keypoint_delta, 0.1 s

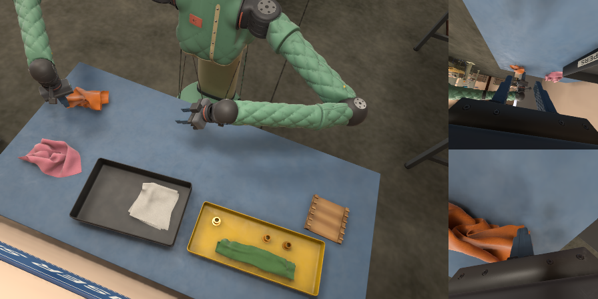R -597 1076 730, 0 100 0, -87 0 -49, 0. L -78 919 601, -77 58 27, -34 0 -94, 45. Base. Camera 1089, 8 89 45, 100 -9 0

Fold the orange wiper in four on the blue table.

R500503500500499501500499501 L500500500 B500500500
